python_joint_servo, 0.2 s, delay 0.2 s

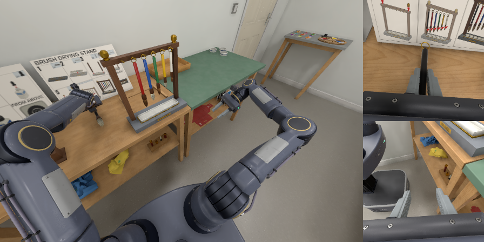R joints 79 53 74 66 -17 99 -104, 421 -431 874, 4 80 -60, 100 -1 5, 50. L joints -10 48 -8 63 133 -35 46, 753 228 894, 68 19 -71, 27 -96 0, 13. Torso joints 371. Base. Camera 45 -33 1382, 60 -27 -75, -41 -91 0
right.servo_j([1.375, 0.916, 1.300, 1.158, -0.301, 1.733, -1.822])
right.gripper.move(0.050)
left.servo_j([-0.177, 0.836, -0.135, 1.092, 2.323, -0.603, 0.797])
left.gripper.move(0.013)
torso.move(0.371)
base.move(0.000, 0.000, 0.000)

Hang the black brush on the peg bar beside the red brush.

left.servo_j([-0.444, 0.605, -0.358, 1.393, 2.072, -0.578, 1.152])
left.gripper.move(0.000)
